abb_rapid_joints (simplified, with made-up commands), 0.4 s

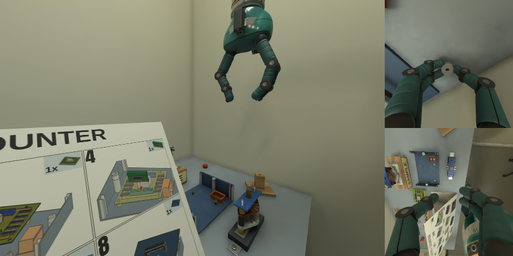R joints 106 70 -68 103 -68 101 26, 423 -206 321, 0 1 -100, -83 -55 0, 39, tips 0 -29 146, 12 28 146, -12 28 147. L joints 70 81 -89 51 -67 68 59, 446 637 31, -1 1 -100, 21 98 1, 16, tips 0 16 145, 12 -17 147, -12 -17 146. Torso joints 480. Base. Camera 196 -27 279, 95 -29 -11, -29 -96 0
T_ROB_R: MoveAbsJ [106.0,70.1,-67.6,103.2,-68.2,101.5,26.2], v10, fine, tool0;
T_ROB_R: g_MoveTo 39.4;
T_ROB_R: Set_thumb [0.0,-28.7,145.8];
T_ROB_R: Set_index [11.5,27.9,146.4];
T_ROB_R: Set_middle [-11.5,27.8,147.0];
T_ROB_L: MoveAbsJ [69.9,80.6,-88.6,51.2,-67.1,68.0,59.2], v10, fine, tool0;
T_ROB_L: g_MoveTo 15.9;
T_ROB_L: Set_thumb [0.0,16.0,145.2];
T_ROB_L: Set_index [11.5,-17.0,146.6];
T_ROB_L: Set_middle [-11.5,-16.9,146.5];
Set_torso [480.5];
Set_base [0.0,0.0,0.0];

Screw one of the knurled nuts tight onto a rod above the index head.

T_ROB_R: Set_index [11.5,27.9,146.3];
T_ROB_R: Set_middle [-11.5,27.0,146.9];
T_ROB_L: MoveAbsJ [77.0,86.2,-88.5,70.5,-73.4,70.3,73.3], v300, fine, tool0;
T_ROB_L: g_MoveTo 1.3;
T_ROB_L: Set_thumb [0.0,8.1,142.2];
T_ROB_L: Set_index [11.5,-10.2,144.6];
T_ROB_L: Set_middle [-11.5,-10.0,144.4];
Set_base [0.0,-0.1,0.0];
